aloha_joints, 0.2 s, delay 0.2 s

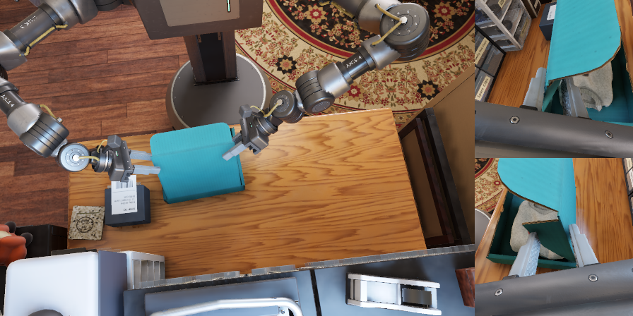R joints 102 53 -105 103 -33 34 -139, 555 -183 190, 2 81 -59, 89 25 38, 40. L joints 109 35 -122 119 -6 -8 -116, 548 22 194, 30 -81 -51, -87 -2 -49, 22. Torso joints 628. Base. Camera 862 39 1160, -29 1 -96, 12 99 -3
[1.907, 0.611, -2.125, 2.073, -0.106, -0.134, -2.026, 0.20, 1.784, 0.926, -1.839, 1.798, -0.582, 0.598, -2.423, 0.36, 0.628, 0.000, 0.000, 0.000]

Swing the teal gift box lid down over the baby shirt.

[1.866, 0.623, -2.136, 2.164, -0.071, -0.277, -2.155, 0.20, 1.749, 1.000, -1.842, 1.932, -0.520, 0.454, -2.507, 0.36, 0.628, 0.000, 0.000, 0.000]
